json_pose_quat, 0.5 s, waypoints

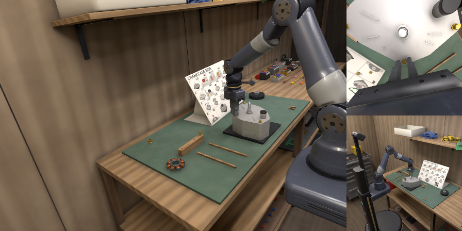R 495 -136 123, 0 0 -100, -87 49 0, 19. Base. Camera -8 766 581, 66 -64 -40, -73 -67 -13
{"arm": {"position": [0.495, -0.136, 0.123], "rotation": [0.003, 0.504, -0.864, 0.000], "gripper": 0.019}, "base": [0.000, 0.000, 0.000]}

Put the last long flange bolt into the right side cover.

{"arm": {"position": [0.497, -0.133, 0.137], "rotation": [0.003, 0.504, -0.864, 0.001], "gripper": 0.017}}
